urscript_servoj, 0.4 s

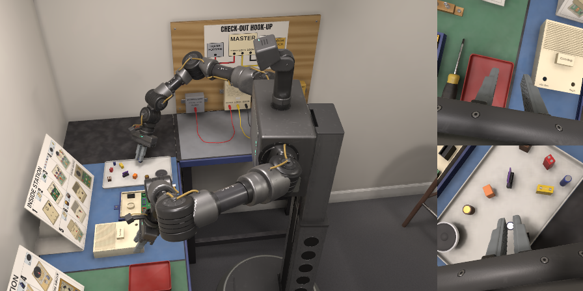R joints 86 44 -117 82 -30 10 -105, 627 -290 56, 28 42 -86, 83 -55 0, 11. L joints 103 39 -119 119 -64 -30 -6, 547 283 154, 47 6 -88, 13 -99 0, 36. Torso joints 830. Base. Camera 276 1252 1382, -1 -78 -63, -100 1 0
servoj([1.4973, 0.7636, -2.0466, 1.4286, -0.5272, 0.1663, -1.8261]) # right
rq_move(230) # right
servoj([1.7898, 0.6830, -2.0821, 2.0850, -1.1123, -0.5163, -0.1054]) # left
rq_move(172) # left
set_torso([0.830])
set_base([0.000, 0.000, 0.0000])

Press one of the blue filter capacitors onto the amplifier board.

servoj([1.5643, 0.7265, -1.9933, 1.6730, -0.6213, -0.0714, -1.5412]) # right
rq_move(254) # right
servoj([1.7935, 0.6842, -2.0809, 2.0846, -1.1137, -0.5113, -0.1066]) # left
set_torso([0.828])
